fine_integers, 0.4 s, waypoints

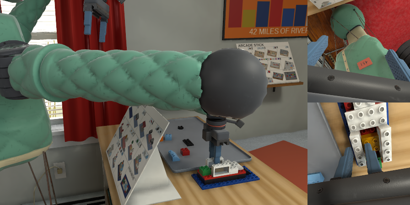R 657 -399 872, 0 0 -100, -34 -94 0, 23. L 364 -90 1311, -21 -15 -97, -72 -65 26, 110. Base. Camera -42 -1020 1336, 55 79 -27, 82 -58 -2
65726,-39917,87181,-30927,5486,24,2337,36409,-9048,131051,26573,-11860,-1957,11000,0,0,0

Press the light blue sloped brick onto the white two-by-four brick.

65686,-39962,87869,-30943,5488,7,2336,36407,-9054,131028,26573,-11861,-1960,11000,3,-3,1
